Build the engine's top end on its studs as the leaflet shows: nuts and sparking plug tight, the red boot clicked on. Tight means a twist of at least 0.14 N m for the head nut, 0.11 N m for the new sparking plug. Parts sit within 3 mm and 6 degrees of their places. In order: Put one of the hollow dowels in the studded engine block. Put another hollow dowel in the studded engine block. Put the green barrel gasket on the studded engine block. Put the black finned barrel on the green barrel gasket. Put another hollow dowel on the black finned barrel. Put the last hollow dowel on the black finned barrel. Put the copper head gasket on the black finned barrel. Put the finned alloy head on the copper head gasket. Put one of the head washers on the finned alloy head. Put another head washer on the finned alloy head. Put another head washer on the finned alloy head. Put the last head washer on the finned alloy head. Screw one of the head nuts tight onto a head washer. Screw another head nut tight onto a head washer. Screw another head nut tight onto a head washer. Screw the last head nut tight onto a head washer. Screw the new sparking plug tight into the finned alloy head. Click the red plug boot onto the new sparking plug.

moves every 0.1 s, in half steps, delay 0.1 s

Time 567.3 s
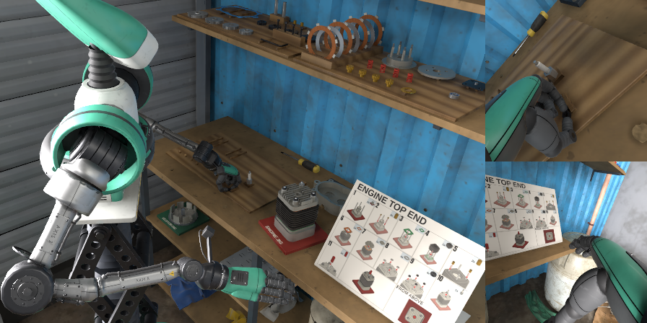C532 R524720456547581536588460474096t515479618i521615619m504616620r488616616l472611597e402681413 L497760615500600500415500447002t517466607i518441609m506457574r490460566l478461560e399680623

Lt501498498i501504498m500500497r500500497l501500497
Lt501497499
Lt500497499m500500497r500500497l500500497
Lm500500497r500500497
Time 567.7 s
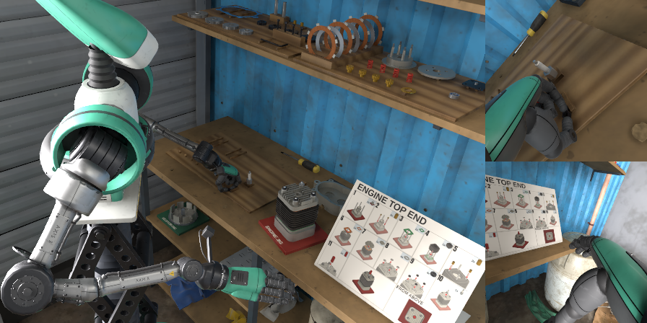C532 R524720456547581536588460474096t515479618i521615619m504616620r488616616l472611597e402681413 L497760615500600500415500447002t518466606i518442608m507457571r490460562l479460556e399680623

Lt500497499m500500497r500500497l500500498
Li501504498m500500497r500499497l500499498
Lm500500497l500499498
Ll500499498
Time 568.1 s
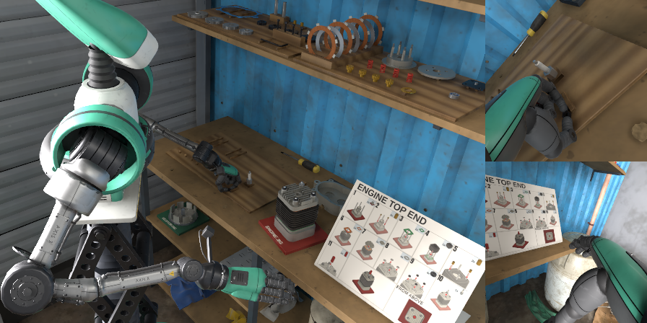C532 R524720456547581536588460474096t515479618i521615619m504616620r488616616l472611597e402681413 L497760615500600500415500447002t518466606i518442608m507456567r491460559l479460554e399680623

L500498497m500499498r499499499
L500494497
L502486499
L502482499
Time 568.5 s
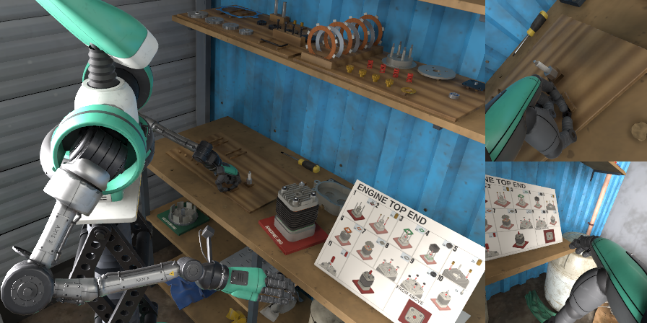C532 R524720456547581536588460474096t515479618i521615619m504616620r488616616l472611597e402681413 L497759615500600500415500447002t518466606i519442608m507456565r490459558l478459553e399680623

L503480497i500503499r500499499
L506478495t500499499m500500501r500499500
L519468489500496500500m500500502r500500501l501500501
L536454477500492500500r500500502
